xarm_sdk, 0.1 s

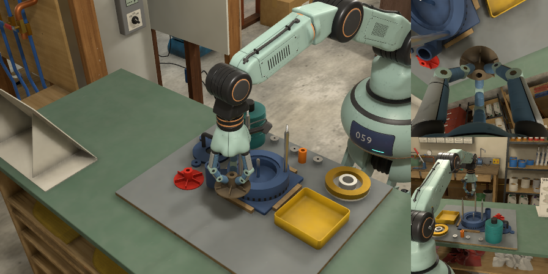R 656 -83 1038, 0 0 -100, 84 54 0, 19, tips 0 -18 146, 15 9 145, -15 9 145. Camera 1331 507 1802, -58 -57 -58, -67 74 -6
arm.set_servo_cartesian([655.9, -83.4, 1037.7, -180.0, -0.1, 122.8])
arm.set_gripper_position(116)
arm.move_thumb(0.0, -18.0, 145.5)
arm.move_index(15.0, 9.0, 145.4)
arm.move_middle(-15.5, 8.5, 145.2)

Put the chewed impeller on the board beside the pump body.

arm.set_servo_cartesian([658.4, -83.0, 984.2, -180.2, 0.1, 122.8])
arm.set_gripper_position(29)
arm.move_thumb(0.0, -8.0, 141.0)
arm.move_index(1.6, 1.0, 137.6)
arm.move_middle(-2.8, 1.2, 138.7)
